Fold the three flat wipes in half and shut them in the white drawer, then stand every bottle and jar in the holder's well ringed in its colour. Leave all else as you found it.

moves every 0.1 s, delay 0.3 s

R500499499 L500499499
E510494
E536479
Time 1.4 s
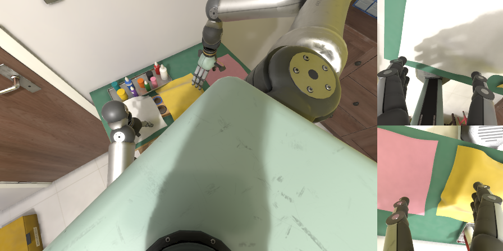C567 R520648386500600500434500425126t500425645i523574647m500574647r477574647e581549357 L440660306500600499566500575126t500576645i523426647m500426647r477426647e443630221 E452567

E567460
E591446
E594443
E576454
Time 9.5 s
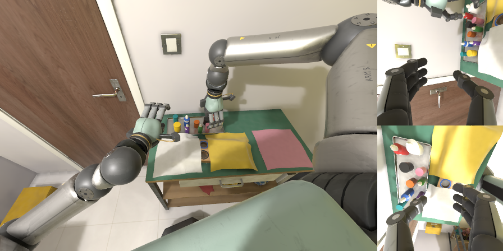C550 R523623366500600500534500406053t500464645i523534646m500534646r477534646e585530334 L476592338521535591486593467053t500536645i523466647m500466647r477466647e390613253 E480550

L498539482508530546500e474457504
L487540482505528544500e476456504
L476540483503525542500e479456502
L467538484501523540500e481457500
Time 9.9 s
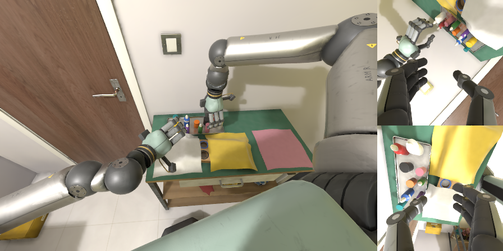C550 R523623366500600500534500406053t500464645i523534646m500534646r477534646e585529334 L483603331536541584420560505053t500536645i523466647m500466647r477466647e378596258 E480550

L459535485499522538500e483457498
L454531485497520535500m500500499e486460496
L449527484495518533500e487462494
L447522484494515531500e491466495
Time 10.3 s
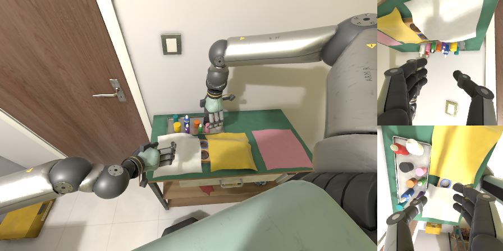C550 R523623366500600500534500406053t500464645i523534646m500534646r477534646e585529334 L471621324534560572409503541053t500536645i523466646m500466647r477466646e368578258 E480550

L446517484493514529500e492469494
L447513483493512525500e493471491
Re498500500 L450509483492510522500e494474490
L454505483492508520500e497480492
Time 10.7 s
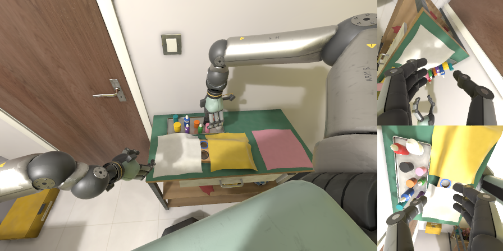C550 R523623366500600500534500406053t500464645i523534646m500534646r477534646e585530334 L444634317515580558435464567053t500536645i523466646m500466646r477466646e362560253 E480550

L459502485492507517500e497481494
L464502485492506514500e497485494
L471499487494504512500e500486495
L477499489495503509500e499491498
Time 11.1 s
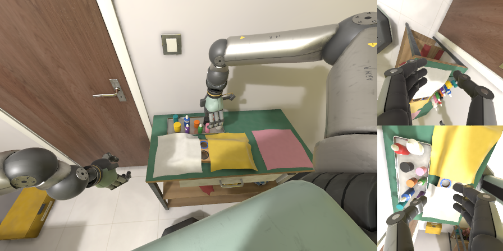C550 R523623366500600500534500406053t500464645i523534646m500534646r477534646e585529334 L423636309497588548457456579053t500536645i523466646m500466646r477466646e359550248 E480550

L483499491496502507500e500494498
L489499494497501504500e500497499
L495499497499501502500e500498500
hold
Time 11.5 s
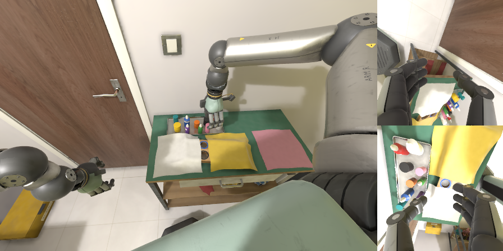C550 R523624366500600500534500406053t500464645i523534646m500534646r477534646e585529334 L412637305488590541467457584053t500536645i523466646m500466646r477466646e358547246 E480550

hold
L501499499
hold
B499498499
B498493497
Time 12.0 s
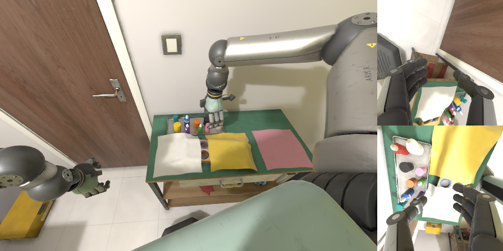C550 R523623366500600500534500406053t500464645i523534646m500534646r477534646e585529334 L410636304486591540469458585053t500536645i523466646m500466646r477466646e358545245 E480550

B495485495
B492476492
B489467488
B486460485
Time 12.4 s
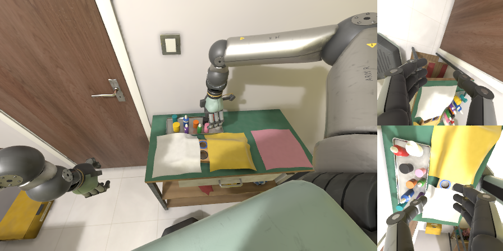C550 R523623366501600500534500406053t500464645i523534646m500534646r477534646e587529334 L411636304486591540469458585053t500536645i523466646m500466646r477466646e360545245 E480550

B484454483
B482448481
B480443479
B478440478
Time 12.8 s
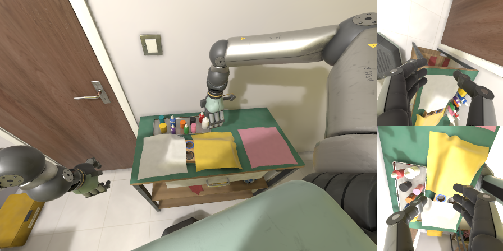C550 R523623366500600500534500406053t500464645i523534646m500534646r477534646e586529334 L411636304486590540469457585053t500536645i523466646m500466646r477466646e359545245 E480550

B478438477
B477434475
B477435476
B477436476
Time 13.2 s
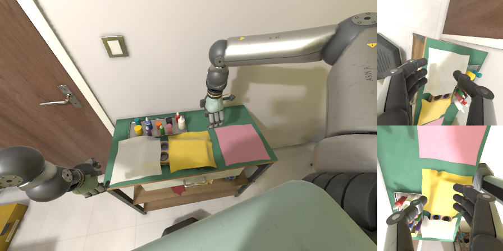C550 R523623366500600500534500406053t500464645i523534646m500534646r477534646e580529335 L410636304486591540469458585053t500536645i523466646m500466646r477466646e355545243 E480550

B478436476
B479440477
B480444479
B482449481
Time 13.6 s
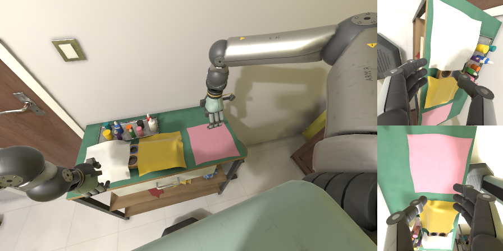C550 R523623366500600500534500406053t500464645i523534646m500534646r477534646e580529335 L410636304486591540469457585053t500536645i523466646m500466646r477466646e354545243 E480550

B484454483
B487462486
B490469489
B492477492
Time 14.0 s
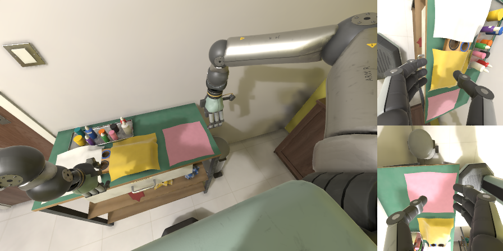C550 R522623366500600500534500406053t500464645i523534646m500534646r477534646e584529334 L410636304485590540469457585053t500536645i523466646m500466646r477466646e357545245 E480550

B495485495
hold
hold
hold
